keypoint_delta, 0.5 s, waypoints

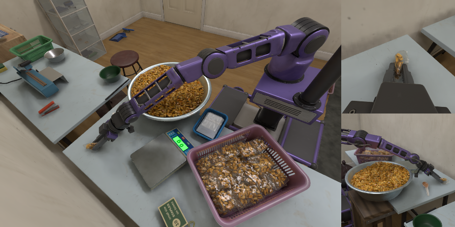R -377 621 330, -76 61 -23, -29 1 96, 18. Camera 1356, -6 78 62, 100 7 0

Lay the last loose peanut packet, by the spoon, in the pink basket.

R507490496500500505503500496
